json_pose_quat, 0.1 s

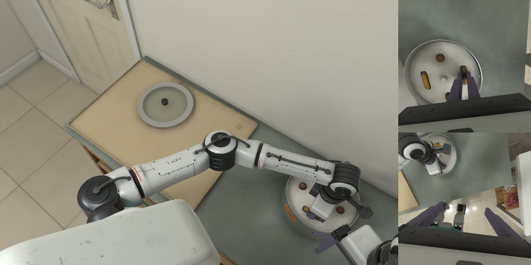R 416 -145 1155, 0 0 -100, 0 -100 0, 128. L 570 23 881, 0 0 -100, -91 -42 0, 13. Base. Camera 155 -80 1808, 22 48 -85, 89 -46 -3
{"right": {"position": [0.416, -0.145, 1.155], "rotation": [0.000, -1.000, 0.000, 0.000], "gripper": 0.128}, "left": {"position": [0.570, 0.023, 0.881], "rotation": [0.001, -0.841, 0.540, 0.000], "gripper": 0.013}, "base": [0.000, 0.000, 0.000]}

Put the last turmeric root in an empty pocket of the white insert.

{"right": {"position": [0.416, -0.144, 1.155]}, "left": {"position": [0.570, 0.023, 0.882], "gripper": 0.028}}
